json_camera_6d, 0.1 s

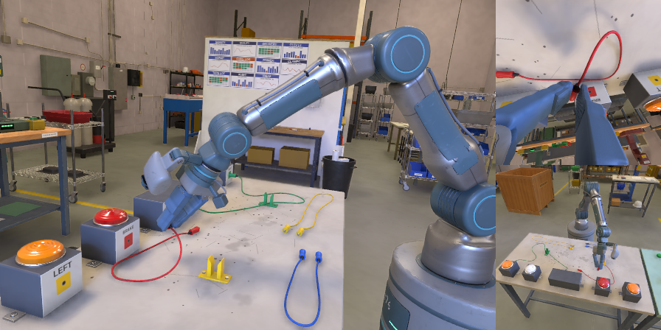R -184 128 737, -59 76 26, -56 -15 -82, 12. Base. Camera 384, 7 -97 -22
{"arm": {"position": [-0.184, 0.128, 0.737], "rotation": [0.584, 0.629, -0.514, -0.556, -0.152, -0.817], "gripper": 0.012}, "base": [0.000, 0.000, 0.000]}

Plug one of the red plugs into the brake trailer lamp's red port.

{"arm": {"position": [-0.194, 0.140, 0.725], "rotation": [0.681, 0.609, -0.406, -0.418, -0.132, -0.899], "gripper": 0.000}, "base": [0.000, 0.000, 0.000]}
